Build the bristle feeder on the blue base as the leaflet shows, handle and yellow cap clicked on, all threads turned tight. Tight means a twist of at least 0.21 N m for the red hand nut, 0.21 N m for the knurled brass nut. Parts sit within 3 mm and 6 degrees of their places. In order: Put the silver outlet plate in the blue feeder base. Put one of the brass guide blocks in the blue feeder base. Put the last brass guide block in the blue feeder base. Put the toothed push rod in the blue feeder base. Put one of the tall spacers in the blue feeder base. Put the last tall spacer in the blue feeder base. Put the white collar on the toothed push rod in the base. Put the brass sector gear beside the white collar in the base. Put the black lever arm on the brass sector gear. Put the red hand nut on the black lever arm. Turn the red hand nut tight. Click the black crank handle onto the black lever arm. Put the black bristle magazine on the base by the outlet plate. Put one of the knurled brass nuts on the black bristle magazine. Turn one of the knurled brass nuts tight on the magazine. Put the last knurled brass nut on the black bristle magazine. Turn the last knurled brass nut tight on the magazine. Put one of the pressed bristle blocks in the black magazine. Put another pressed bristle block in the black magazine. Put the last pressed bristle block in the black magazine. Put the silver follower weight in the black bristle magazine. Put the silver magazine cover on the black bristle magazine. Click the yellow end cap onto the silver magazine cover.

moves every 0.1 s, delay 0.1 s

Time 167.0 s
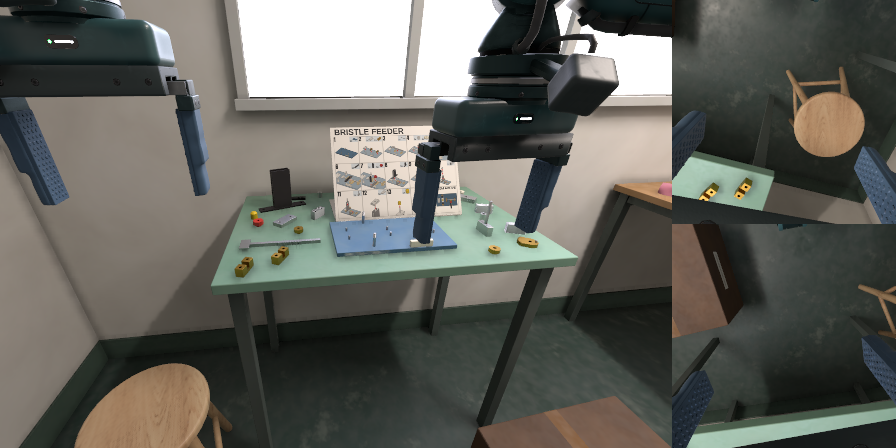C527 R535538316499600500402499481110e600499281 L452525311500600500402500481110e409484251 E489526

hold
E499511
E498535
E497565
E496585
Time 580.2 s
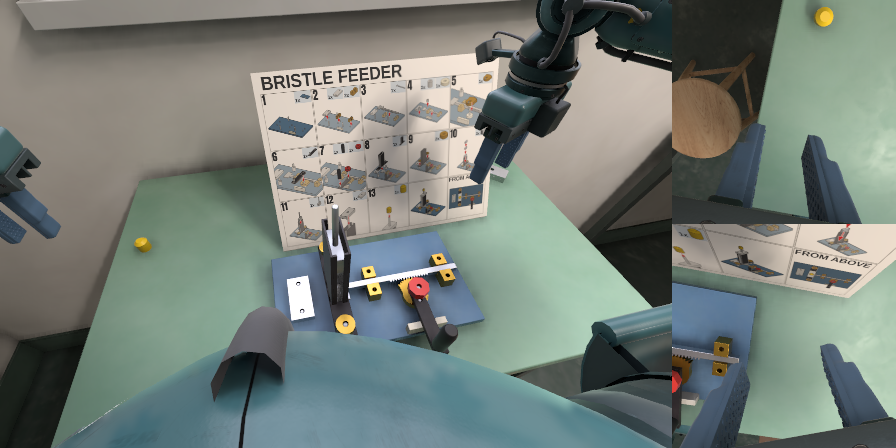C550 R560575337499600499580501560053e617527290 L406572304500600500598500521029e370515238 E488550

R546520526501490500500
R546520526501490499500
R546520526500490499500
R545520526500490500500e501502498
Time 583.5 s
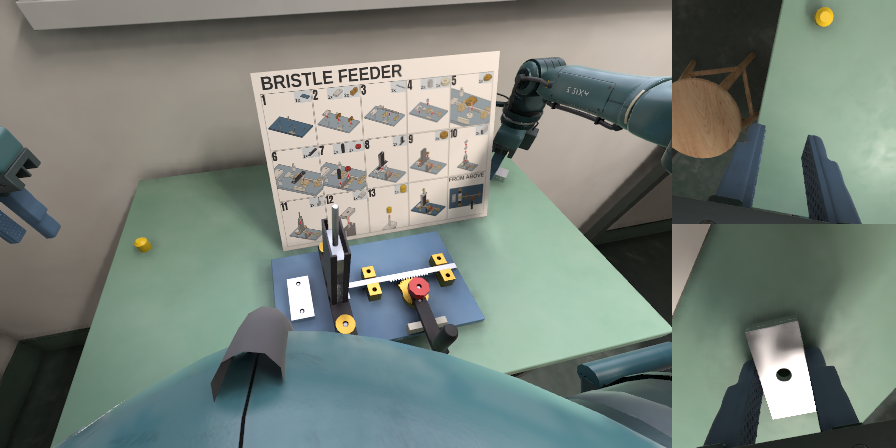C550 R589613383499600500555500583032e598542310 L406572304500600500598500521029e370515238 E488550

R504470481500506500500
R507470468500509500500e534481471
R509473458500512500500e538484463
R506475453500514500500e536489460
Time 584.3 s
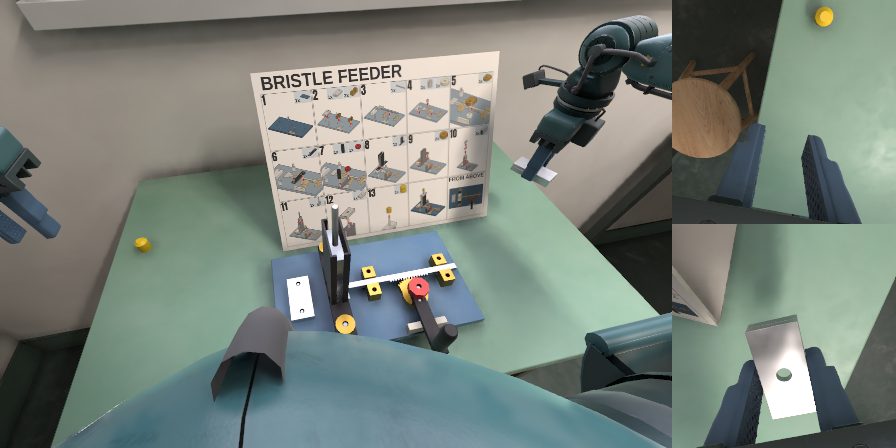C550 R591590355500600501577499564032e620533286 L406572304500600500598500521029e370515238 E488550

R464474469499509500500
R458475474499508500500
R456476476500507500500
R455476477500506500500
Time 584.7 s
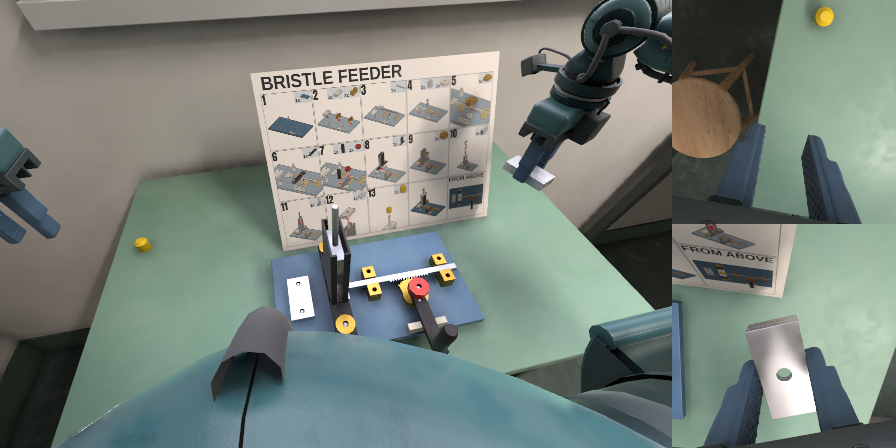C550 R576580342500600501584500554032e623532282 L406572304500600500598501521029e370515238 E488550

R456476477499506501500e491487513
R455476477499506501500e488482515
R456476477499507500500e486482517
R456476477500507500500e483482519
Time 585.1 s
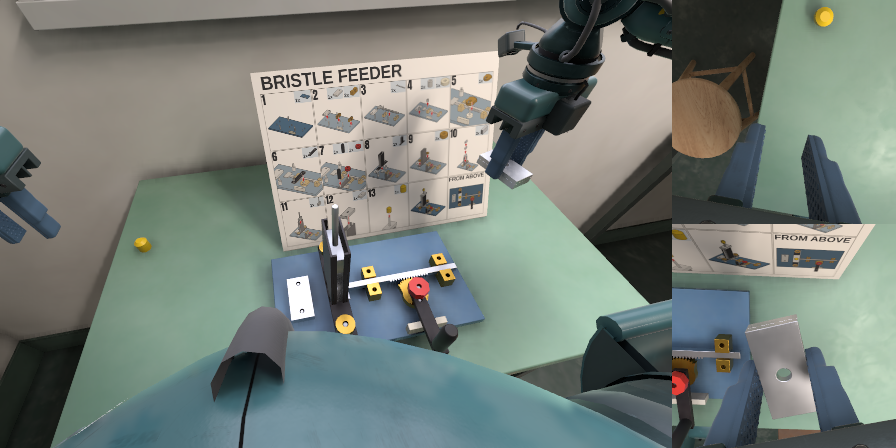C550 R558570332500600500589500546032e619526287 L406572304499600500598501521029e370515238 E488550

R456476477500506501500
R456477477500506501500
R456476477499506501500
R456476477499507501500
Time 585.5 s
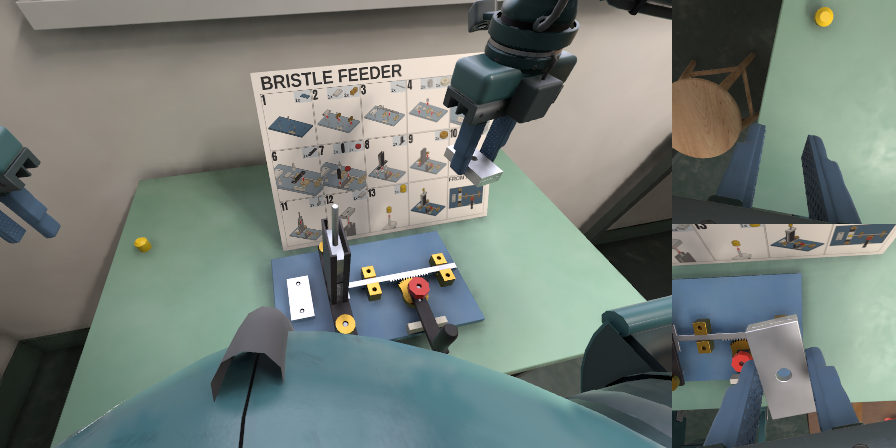C550 R540560322500600500593500537032e611519295 L406572304499600500598501521029e370515238 E488550

R456476477500507500500e468471517
R456477477500506500500e465469514
R456477477499506501500
R455481476499506501500
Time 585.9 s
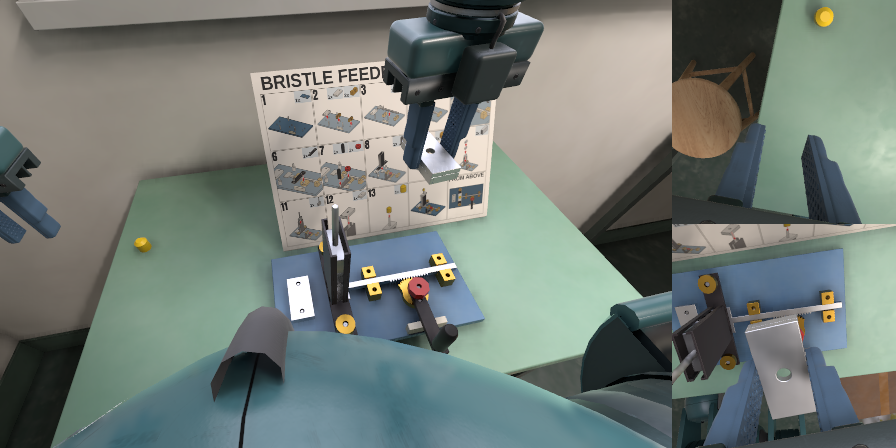C550 R522550312500600500596500529032e598507302 L406572304499600500598501521029e370515238 E488550

R454487475500506501500
R455499475500504500500
R458514475500502501500
R465524479
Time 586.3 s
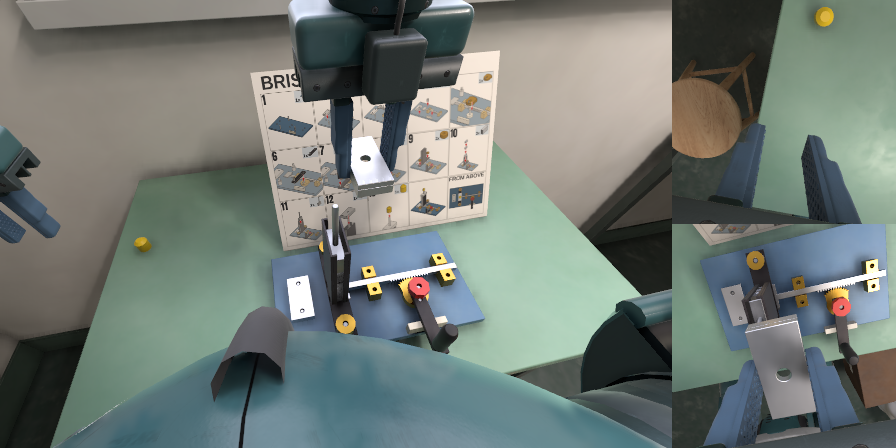C550 R503547302501600499598500521032e581498307 L406572304499600500598501521029e370515238 E488550

R475526485e474498507
R486519491
R494509496
hold
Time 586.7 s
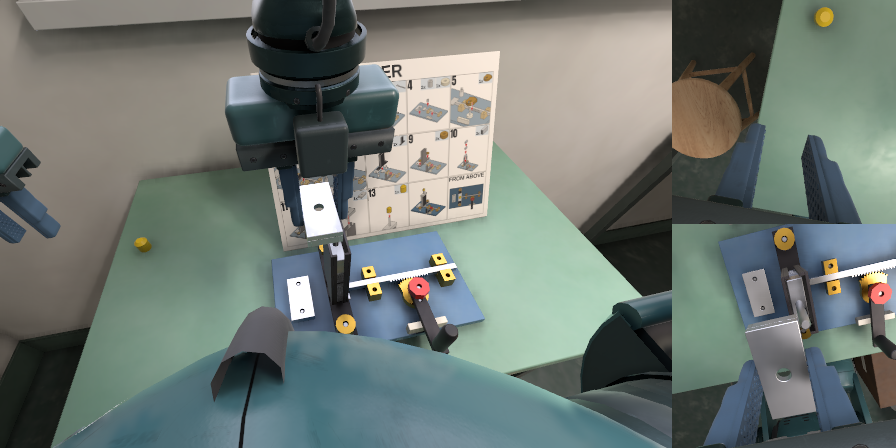C550 R494556296500600499598500521032e569496310 L406572304500600500598501521029e370515238 E488550

hold
hold
R503500504
R506500508
R508500511
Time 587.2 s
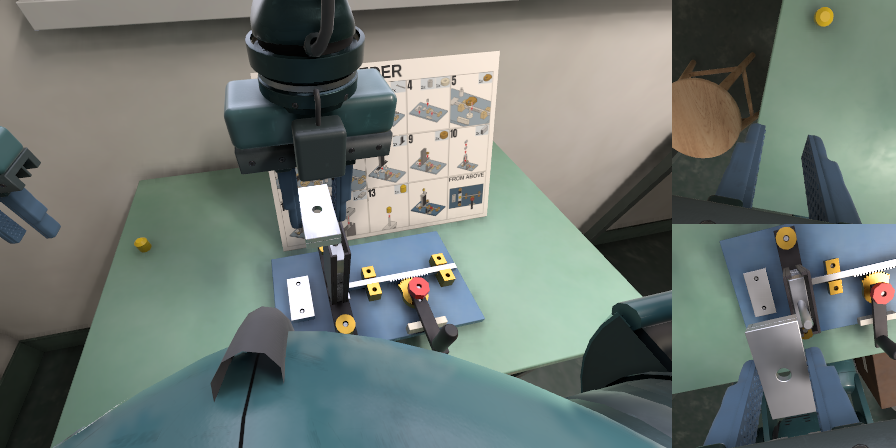C550 R494556296499600499598501521032e569497310 L406572304500600500598500521029e370515238 E488550

R508500512
R506500511
R505500508
R504501505500501499500
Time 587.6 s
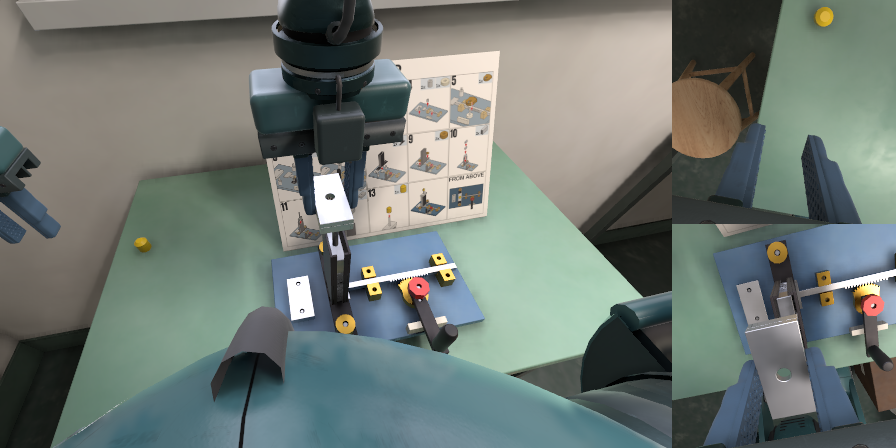C550 R497556301499600499598501521032e573499310 L406572304500600500598500521029e370515238 E488550

R502502503
R501503502500500500500
R500503501
R500506500
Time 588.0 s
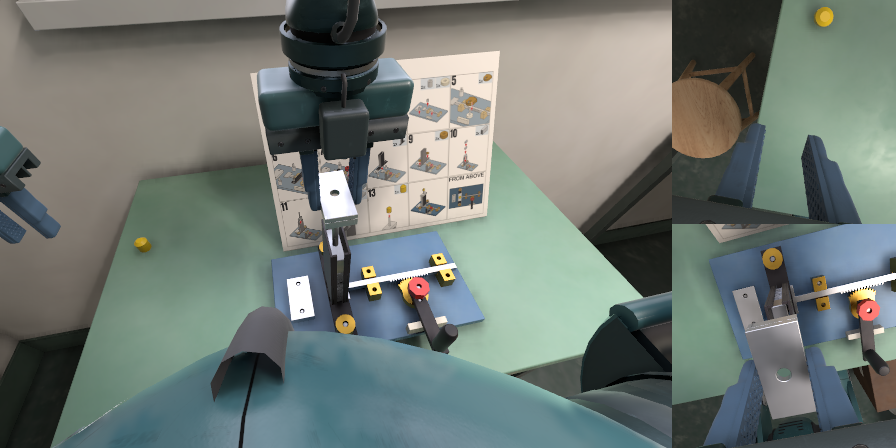C550 R498557303500600499598500521032e574500310 L406572304500600500598500521029e370515238 E488550

R500509500
R500514500
R500519500
R500522500
